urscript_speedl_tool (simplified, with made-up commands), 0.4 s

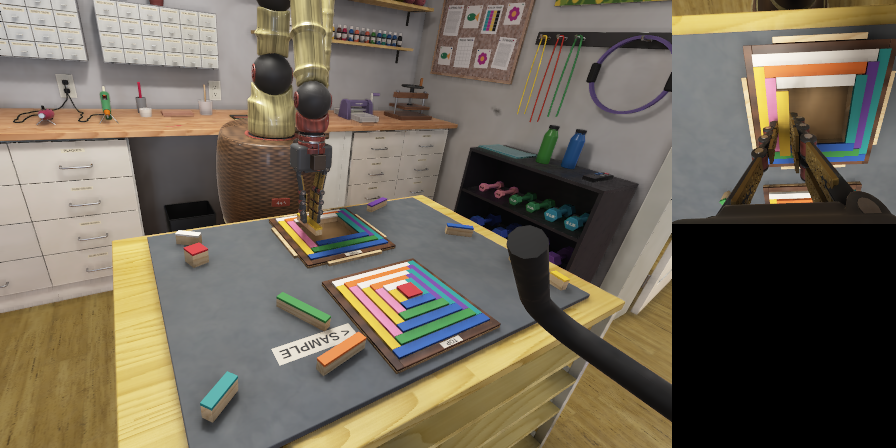R -35 379 824, 3 100 -5, 87 0 50, 18. Base. Camera 1322, 4 44 90, 100 -9 0

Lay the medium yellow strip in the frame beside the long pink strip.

speedl(in_tool([0.001, 0.001, 0.024, 0.00, 0.00, 0.02]), a=5)
rq_move(231)
set_base([0.000, 0.000, 0.000])
